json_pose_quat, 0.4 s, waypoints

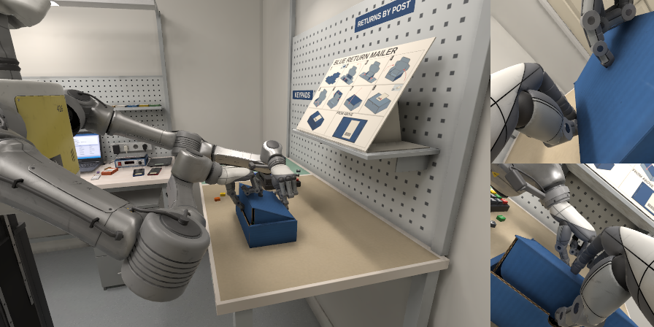R 627 9 97, 41 5 -91, 90 11 42, 34, tips 13 15 134, 16 84 135, 7 47 75, -11 44 67. L 746 6 60, 5 -43 -90, 2 91 -42, 0, tips 18 -46 134, 18 -55 136, 7 -49 68, -11 -46 60. Base. Camera 455 -704 425, 21 94 -28, 98 -22 -2
{"right": {"position": [0.627, 0.009, 0.097], "rotation": [0.140, 0.646, 0.733, 0.161], "gripper": 0.034, "thumb": [0.013, 0.015, 0.134], "index": [0.016, 0.084, 0.135], "middle": [0.007, 0.047, 0.075], "ring": [-0.011, 0.044, 0.067]}, "left": {"position": [0.746, 0.006, 0.060], "rotation": [0.025, 0.004, 0.976, -0.218], "gripper": 0.000, "thumb": [0.018, -0.046, 0.134], "index": [0.018, -0.055, 0.136], "middle": [0.007, -0.049, 0.068], "ring": [-0.011, -0.046, 0.060]}, "base": [0.000, 0.000, 0.000]}

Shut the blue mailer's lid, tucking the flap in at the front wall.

{"right": {"position": [0.624, 0.007, 0.097], "rotation": [0.074, 0.657, 0.745, 0.084], "gripper": 0.017, "thumb": [0.014, 0.023, 0.133], "index": [0.017, 0.077, 0.134], "middle": [0.007, 0.047, 0.074], "ring": [-0.011, 0.044, 0.065]}, "left": {"rotation": [0.026, 0.003, 0.976, -0.217], "thumb": [0.018, -0.046, 0.133], "index": [0.019, -0.053, 0.135], "middle": [0.007, -0.048, 0.069], "ring": [-0.011, -0.046, 0.061]}}
